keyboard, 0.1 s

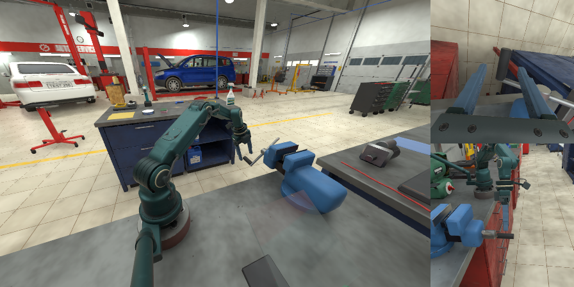R 155 393 620, 29 95 14, 83 -32 45, 54. Camera 1315, 0 47 88, 100 0 0

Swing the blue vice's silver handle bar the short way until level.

> d1 f1
